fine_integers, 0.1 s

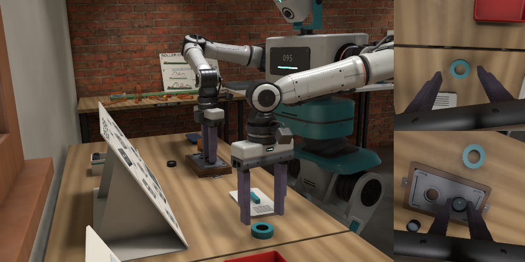R 430 -44 46, 0 0 -100, 0 100 0, 33. L 526 386 49, 0 0 -100, 100 1 0, 78. Base. Camera 965 995 416, -42 -88 -23, -90 44 -4
42994,-4446,4593,-13,31407,-35,3266,52623,38606,4915,-22080,-22336,4,7817,0,0,0

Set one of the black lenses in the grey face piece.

42979,-4452,4564,-5,31395,-2,4567,52609,38626,4931,-22112,-22311,25,7817,-3,0,0
